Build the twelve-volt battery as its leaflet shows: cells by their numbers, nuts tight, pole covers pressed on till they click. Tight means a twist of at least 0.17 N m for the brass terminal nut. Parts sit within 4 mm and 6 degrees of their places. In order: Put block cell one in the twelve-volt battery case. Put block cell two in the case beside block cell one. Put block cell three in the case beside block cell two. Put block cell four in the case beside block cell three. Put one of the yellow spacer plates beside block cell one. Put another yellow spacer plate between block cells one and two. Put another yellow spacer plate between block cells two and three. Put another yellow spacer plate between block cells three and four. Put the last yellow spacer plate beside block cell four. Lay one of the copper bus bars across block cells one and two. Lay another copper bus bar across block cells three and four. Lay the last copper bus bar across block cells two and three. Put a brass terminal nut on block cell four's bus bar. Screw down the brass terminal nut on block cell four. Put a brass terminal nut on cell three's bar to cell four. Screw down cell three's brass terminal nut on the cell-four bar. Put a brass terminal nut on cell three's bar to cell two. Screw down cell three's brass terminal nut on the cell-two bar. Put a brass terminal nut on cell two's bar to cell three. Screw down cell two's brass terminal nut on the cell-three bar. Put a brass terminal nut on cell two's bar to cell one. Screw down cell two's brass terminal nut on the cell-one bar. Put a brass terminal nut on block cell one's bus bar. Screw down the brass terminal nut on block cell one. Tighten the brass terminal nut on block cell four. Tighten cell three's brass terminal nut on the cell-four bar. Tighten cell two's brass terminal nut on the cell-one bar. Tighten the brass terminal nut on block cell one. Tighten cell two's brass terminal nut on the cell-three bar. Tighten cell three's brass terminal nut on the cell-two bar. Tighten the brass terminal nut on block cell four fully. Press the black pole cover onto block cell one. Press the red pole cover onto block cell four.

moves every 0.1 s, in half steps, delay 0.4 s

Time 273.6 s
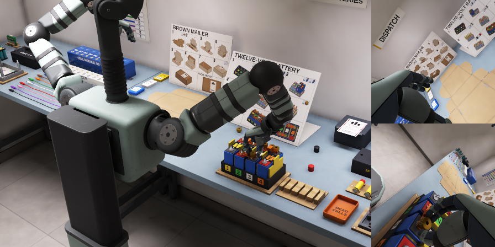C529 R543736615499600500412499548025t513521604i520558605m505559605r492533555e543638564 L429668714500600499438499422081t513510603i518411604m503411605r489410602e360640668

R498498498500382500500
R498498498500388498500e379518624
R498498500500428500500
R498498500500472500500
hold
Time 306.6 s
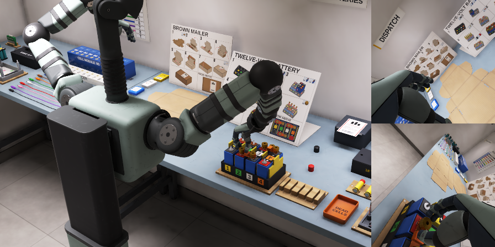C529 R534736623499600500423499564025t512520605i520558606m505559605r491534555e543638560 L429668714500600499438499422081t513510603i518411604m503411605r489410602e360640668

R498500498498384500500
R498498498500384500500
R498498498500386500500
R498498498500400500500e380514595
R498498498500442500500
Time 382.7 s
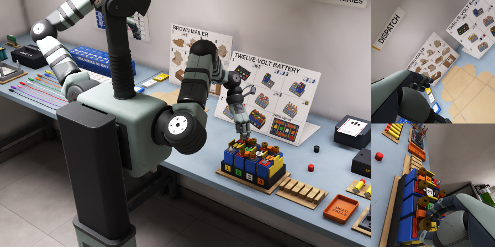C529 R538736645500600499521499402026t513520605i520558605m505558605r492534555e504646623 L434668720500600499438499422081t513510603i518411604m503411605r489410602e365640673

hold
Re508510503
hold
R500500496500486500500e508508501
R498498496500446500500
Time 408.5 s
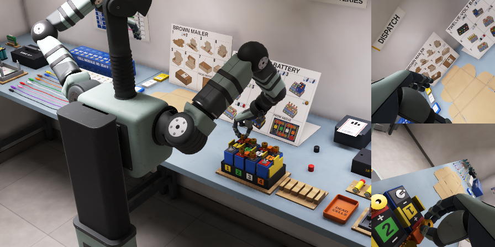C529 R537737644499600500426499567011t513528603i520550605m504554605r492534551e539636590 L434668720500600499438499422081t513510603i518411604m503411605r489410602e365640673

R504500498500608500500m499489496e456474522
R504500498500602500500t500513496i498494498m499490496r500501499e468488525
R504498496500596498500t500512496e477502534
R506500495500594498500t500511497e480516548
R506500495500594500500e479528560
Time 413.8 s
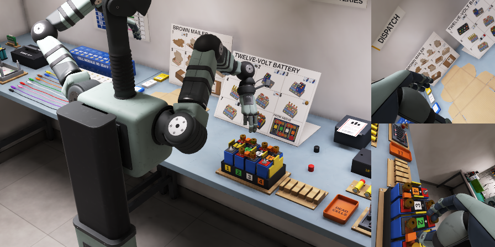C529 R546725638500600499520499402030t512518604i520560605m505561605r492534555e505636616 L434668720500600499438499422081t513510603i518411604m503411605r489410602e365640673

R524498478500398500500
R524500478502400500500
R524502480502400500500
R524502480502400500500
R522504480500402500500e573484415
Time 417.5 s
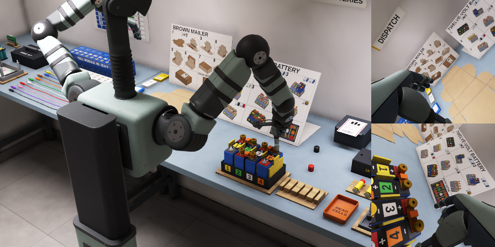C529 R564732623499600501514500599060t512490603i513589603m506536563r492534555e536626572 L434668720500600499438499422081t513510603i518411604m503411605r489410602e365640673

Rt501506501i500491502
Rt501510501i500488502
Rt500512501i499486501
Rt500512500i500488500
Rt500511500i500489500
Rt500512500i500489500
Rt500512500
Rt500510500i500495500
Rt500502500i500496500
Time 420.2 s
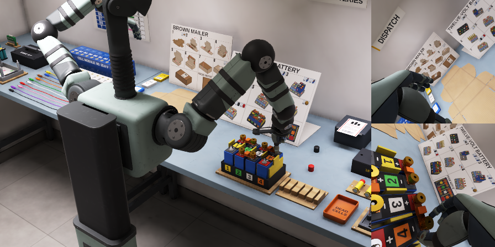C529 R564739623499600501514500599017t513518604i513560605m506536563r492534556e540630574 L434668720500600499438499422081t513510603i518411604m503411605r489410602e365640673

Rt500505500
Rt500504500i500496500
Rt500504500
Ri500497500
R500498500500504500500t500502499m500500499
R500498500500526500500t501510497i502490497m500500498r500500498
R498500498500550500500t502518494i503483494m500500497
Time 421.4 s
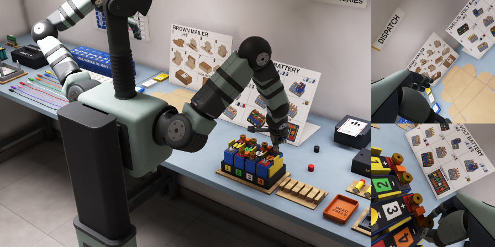C529 R564739623499600500543500590006t511526604i514553605m506536560r492534554e536627578 L434668720500600499438499422081t513510603i518411604m503411605r489410602e365640673

R500498498502562500500
R500498498500540500500t511520492m500500497r500500498
hold
R502498496t514520493m500501498r500500498
hold
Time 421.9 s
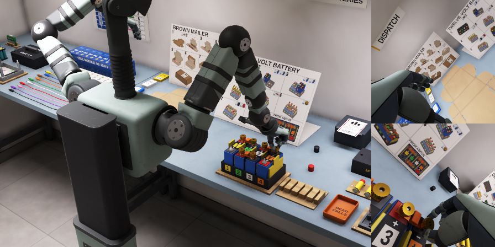C529 R564739623499600500586500551005t506527603i514552604m506536556r492534551e523625594 L434668720500600499438499422081t513510603i518411604m503411605r489410602e365640673

hold
Rt514521492i502484494m500501499r500501499
R500498498500500500500t507511497i500491497
R500498498500496500500t499500500i499500500m500499500r500500501
R500498498500488500500t499499500i499500500m500499501r500499501
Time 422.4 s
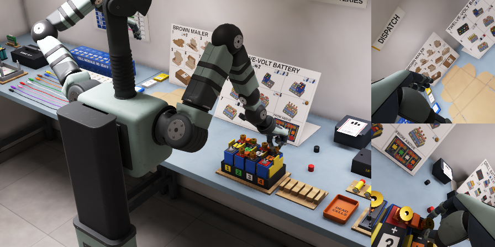C529 R564739623499600500589501546006t507526604i514552604m506537553r492534549e521625596 L434668720500600499438499422081t513510603i518411604m503411605r489410602e365640673

R500498496500480500500i500501500
R500498496500460500500t501500500e526500472
R500500496500434500500t501499500i500501500e546506454
R500500496500416500500t501496500i501504500
R502500496502406500500
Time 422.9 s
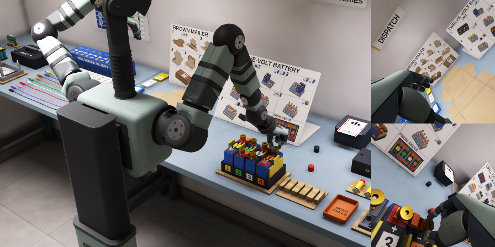C529 R564739623500600500586501551008t506524604i514554605m506537553r492534549e522625595 L434668720500600499438499422081t513510603i518411604m503411605r489410602e365640673

R502498496502424500500i500503500
R502498496502462500500t502497500m500500504r500500503
R498498500500488500500t504498500i499501500m500500505r500500504
Ri498501500m500500505r500500504
Rt503500501m500500505r500500503
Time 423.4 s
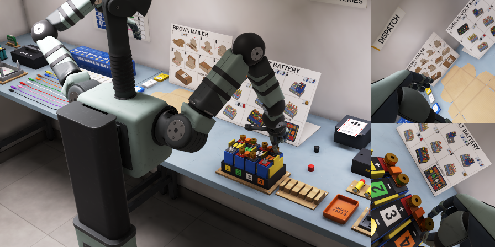C529 R564738623499600501531500595014t507521604i515558605m506537554r492534549e537628579 L434668720500600499438499422081t513510603i518411604m503411605r489410602e365640673

Rt502504501i499499501m499500504r500500503
R500500496i500497501
R498500498t501505500i500496500
Rt501505500i500494500m500500501
Rt500505500i500494500
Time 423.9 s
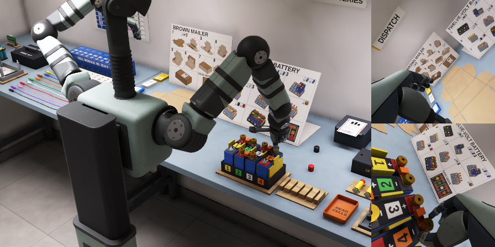C529 R563738623499600501525500597016t512519604i513559605m506537561r492533554e538629578 L434668720500600499438499422081t513510603i518411604m503411605r489410602e365640673

Rt501500500i500494500
Rt501506498i501494498
Rt502515495i502487495m500500498r500500498
R500500496500516500500t503523492i504481492m500500497
R500500498500542500500t502520493i503483493r500500497
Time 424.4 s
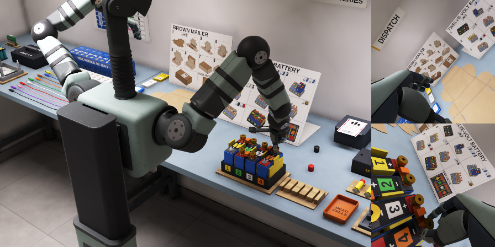C529 R563738623499600501526500597010t512523605i513555606m505536562r492534556e538629578 L434668720500600499438499422081t513510603i518411604m503411605r489410602e365640673

R500498498500560500500t501512497i501490497m500500497
R500498498500564500500t502509497i499492497m500500497r500500498
R502498498500566498500r500500498
R500498498500566500500m500500497r500500498
R498498498500552500500t505511497i501491497r500500498
Rt506514497i501489497m500500498r500500498
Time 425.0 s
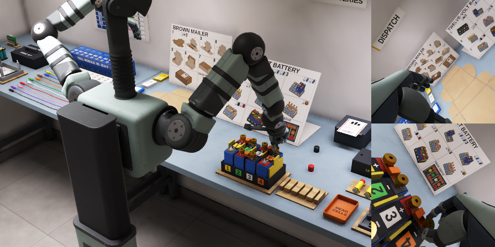C529 R563739623499600501555500584007t511525604i514553605m505537559r492534553e531626585 L434668720500600499438499422081t513510603i518411604m503411605r489410602e365640673

R500498498502508500500t507516496i501487496m500500498r500500498
Rt508518495i501485495m500500498r500501498
R500500496500500500500t508520493i502483493
R500500498500498500500t504510497i501491497
R500498498500494500500t500499500i501500500m500500501r500499501
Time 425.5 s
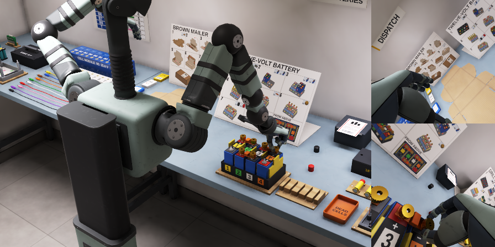C529 R563739623500600500584500555007t509525604i514553605m505537555r492534550e521625596 L434668720500600499438499422081t513510603i518411604m503411605r489410602e365640673

R500498496500488500500i500501500
R500498496500480500500t501499500i500501500
R500500496500462500500i500501500
R502500496500438502500t500499500i500501500
R502500496500416502500t500495500i500504500m500500501
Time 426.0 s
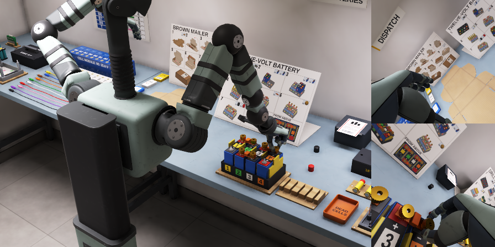C529 R563738623500600500582500557008t508524604i514553605m505537554r492534549e522625594 L434668720500600499438499422081t513510603i518411604m503411605r489410602e365640673

R502500496500396500500t502495500i500505500m500500504r500500503
R502498496502406498500t503496500i499504500m500500505r500500504
R500498498502448498500m500500505r500500504
Rt502500500m500500504r500500504
Rm500500502
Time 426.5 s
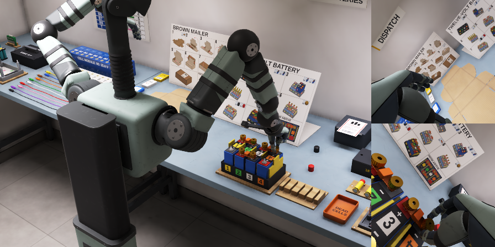C529 R563738623498600500550501587011t509522604i514556605m505537555r492533549e533627582 L434668720500600499438499422081t513510603i518411604m503411605r489410602e365640673

R498498498m500500502
hold
Ri500499500
Rt501504500i500495500
R500500496
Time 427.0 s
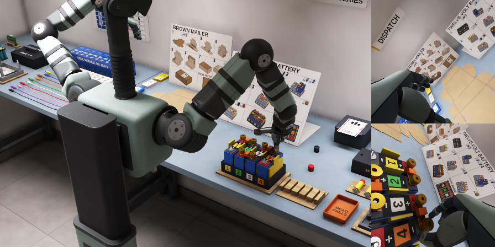C529 R563738623499600501509499600017t512519604i513560605m505536561r492533555e540630576 L434668720500600499438499422081t513510603i518411604m503411605r489410602e365640673

Ri500495500
Rt500503500i500495500
Rt500503500i500497500
Ri500500499
Rt500501500i500496499
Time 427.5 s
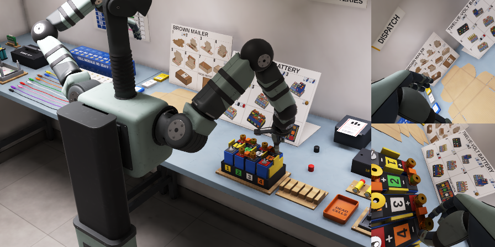C529 R563738623499600501509499600012t513521604i513557605m505536562r492533555e540630576 L434668720500600499438499422081t513510603i518411604m503411605r489410602e365640673

R500500498500502500500t501509497i502487496m500500498r500501499
R500500498500522500500t501517494i503479493m500500497r500500497
R500498498500546500500t502520492i504477491
R498498498500558500500t503520493m500500497r500500498
R500498496500558500500i504479492m500500497r500500498
R502498496500558500500t507521493r500500498
R504498496500558500500i503481492m500500497r500500498
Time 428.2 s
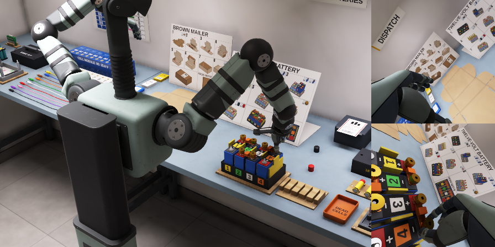C529 R563739623499600501520500598007t511525604i513553605m505536560r492534554e538629578 L434668720500600499438499422081t513510603i518411604m503411605r489410602e365640673

R503498494500538500500
R503500494500516498500t506520493m500500497r500500498
R505500491
hold
Rt507516495i502485495m500501499r500501499
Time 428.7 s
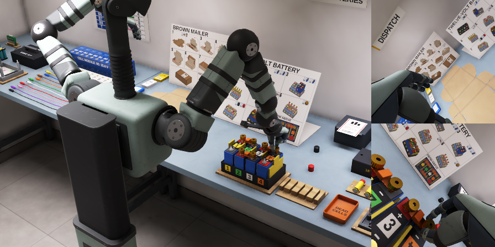C529 R563739623499600501566500575006t510525604i514551605m505537556r492534551e529625587 L434668720500600499438499422081t513510603i518411604m503411605r489410602e365640673

R505498491498496500500t502506498i500494498m500501500r500501500
R505498491498492500500t499500500i499500500m500500501r500500501
R505498491500484500500t499499500i499500500
R505498491500474500500i500499499
R501500494500450500500t500499500i501499499
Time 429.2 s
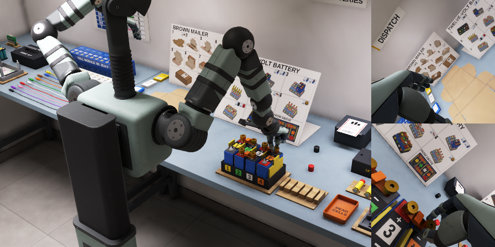C529 R563739623499600501568500573006t510525604i514551605m505537554r492534549e528625587 L434668720500600499438499422081t513510603i518411604m503411605r489410602e365640673

R500500496500428500500t500497500i501501499
R500500498500438500500t501495500i500504500m500500502r500500501
R500500498500462500500t502496500i499504500m500500504r500500503
R498498498500484500500i499504500m500500505r500500504
Rt502499500i499502500m500500505r500500504
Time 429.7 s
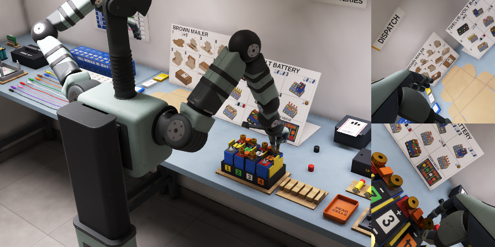C529 R564738623499600500544500590010t509523604i514555605m505537555r492534550e536628579 L434668720500600499438499422081t513510603i518411604m503411605r489410602e365640673

Rm500500504r500500503
hold
R500500498t501501500i500499500
Rt501504500i500496500
R500500498
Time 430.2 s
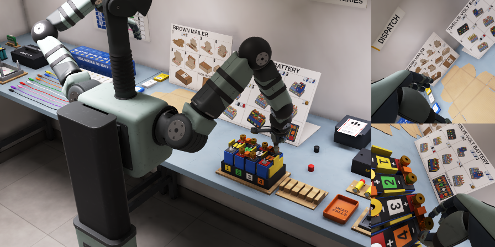C529 R563738623499600500520500598017t512519604i513560605m505537560r492534554e538629577 L434668720500600499438499422081t513510603i518411604m503411605r489410602e365640673

Ri500496500
Rt500503500i500495500
hold
Rt500503501i500499500
Rt500505499i501493498
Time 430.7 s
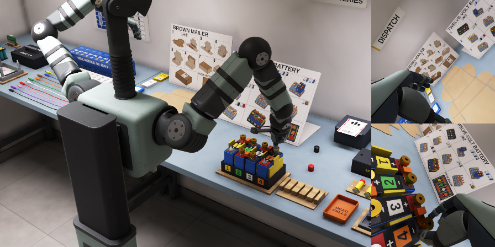C529 R564738623499600500521500598011t513523604i513556605m505537562r492534555e538629577 L434668720500600499438499422081t513510603i518411604m503411605r489410602e365640673

R500500496500502500500t501513496i502485495m500500498r500500498
R500500498500522500500t502520492i504478491m500500497
R498500498500544500500r500500497
R498498498500556500500t503520493i502479492m500500497
R496498498500560500500t505519493m500500497r500500498
R498498498500560500500r500500498
R505498493500556498500m500500497r500500498
R507498491500538498500
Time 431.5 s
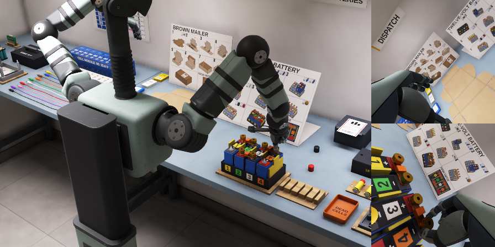C529 R564739622499600500541500591006t510526603i519552605m505537559r492534553e534627581 L434668720500600499438499422081t513510603i518411604m503411605r489410602e365640673

Rt505518494i503483493m500500498r500500498
Rt501515494m500500498r500501498
hold
Rt500512496i502487495
Rt500504499i501495499m500500501
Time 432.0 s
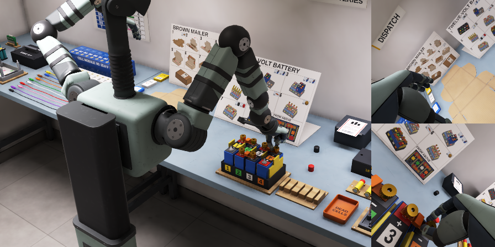C529 R562739624499600501576500565000t515530603i514548604m506537555r492534550e525625591 L434668721500600499438499422081t513510603i518411604m503411605r489410602e365640673

Rt500499500i500501500r500499501
hold
Ri499500499
Rt499500500
Rt498498500i500499499
R501500494500500500500t496494500i500503499m500500502r500500502
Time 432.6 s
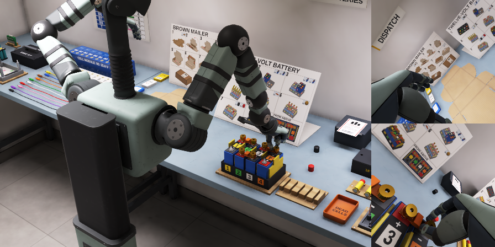C529 R563738624499600501576500565003t516528603i514551605m506537554r492534549e525625591 L434668720500600499438499422081t513510603i518411604m503411605r489410602e365640673

Rt494492501i500505500m500500504r500500504
Rt494492500i500506500m500500505r500500504
Rt497496501i499504501m500500505r500500504
R500500498500496500500
R500500498500492500500t501501500m500500503r500500502
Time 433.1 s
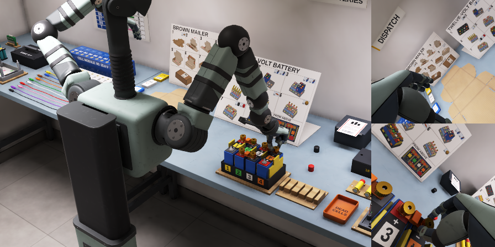C529 R563738622499600501577500564011t515522604i513556604m506537556r492534551e525625591 L434668720500600499438499422081t513510603i518411604m503411605r489410602e365640673

R500500498500484500500t501501500i500499500
R502498498500474500500
R502498496500450500500
R502500496500426500500
R502500496500420500500
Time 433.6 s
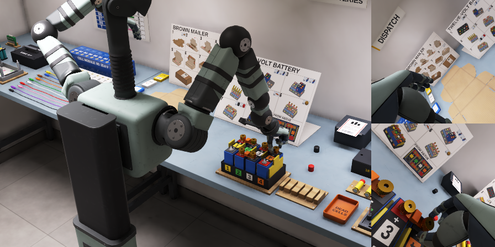C529 R563739623499600500572500569017t513519604i512560605m506536562r492533555e527625589 L434668720500600499438499422081t513510603i518411604m503411605r489410602e365640673

R502498498500430500500
R500498500502456500500
hold
R496498498500498500500
hold
